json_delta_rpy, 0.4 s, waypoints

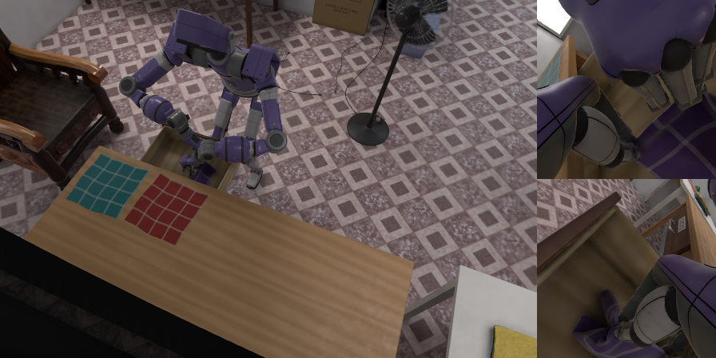R 407 7 755, 25 0 -97, -1 100 0, 0, tips 14 38 125, 17 52 126, 6 45 63, -10 43 56. L 497 7 754, 24 1 -97, -1 100 1, 0, tips 16 -36 125, 18 -51 125, 7 -45 63, -10 -43 56. Base. Camera 1186 679 2184, -48 -19 -86, -39 92 1

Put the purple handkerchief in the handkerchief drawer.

{"right": {"position": {"x": 6.3, "y": -91.5, "z": -52.3}, "rotation": {"roll": 0.1, "pitch": 2.9, "yaw": 0.1}, "thumb": {"thumb_x": 2.3, "thumb_y": 16.6, "thumb_z": -5.9}, "index": {"index_x": 2.9, "index_y": -16.7, "index_z": -6.6}, "middle": {"middle_x": 0.0, "middle_y": -0.1, "middle_z": 0.0}, "ring": {"ring_x": 0.0, "ring_y": 0.1, "ring_z": 0.0}}, "left": {"position": {"x": 6.1, "y": -91.1, "z": -52.3}, "rotation": {"roll": -0.3, "pitch": 2.7, "yaw": 0.1}, "thumb": {"thumb_x": 0.4, "thumb_y": -19.8, "thumb_z": -6.9}, "index": {"index_x": 1.4, "index_y": 17.3, "index_z": -7.0}, "middle": {"middle_x": 0.0, "middle_y": 0.0, "middle_z": -0.1}, "ring": {"ring_x": 0.0, "ring_y": 0.8, "ring_z": 0.7}}, "base": {"forward": 0.1, "left": 0.1, "turn_left": 0.0}}
